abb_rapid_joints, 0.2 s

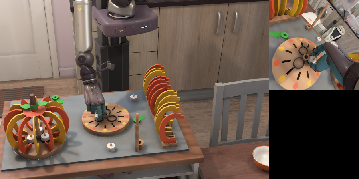R joints 52 58 18 94 -102 -11 58, 540 -273 58, 0 0 -100, 100 1 0, 25, tips 15 26 124, 24 66 125, 6 66 126, -10 43 56, -22 42 51. Torso joints 821. Base. Camera 1829 -634 1076, -77 31 -56, 37 93 1
MoveAbsJ [51.8,58.2,18.0,93.9,-101.8,-10.8,58.3], vmax, fine, tool0;
g_MoveTo 24.9;
Set_thumb [14.7,26.0,124.1];
Set_index [23.8,65.9,125.3];
Set_middle [5.6,65.9,125.6];
Set_ring [-9.9,42.8,55.5];
Set_little [-21.8,41.6,50.6];
Set_torso [820.9];
Set_base [0.0,0.0,0.0];

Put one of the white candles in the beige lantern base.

MoveAbsJ [50.0,56.2,15.8,94.4,-103.3,-12.4,61.7], vmax, fine, tool0;
g_MoveTo 26.4;
Set_thumb [14.7,24.0,124.1];
Set_index [23.7,67.9,125.3];
Set_middle [5.7,68.0,125.6];
Set_ring [-10.0,43.0,55.2];
Set_little [-21.4,41.6,50.6];
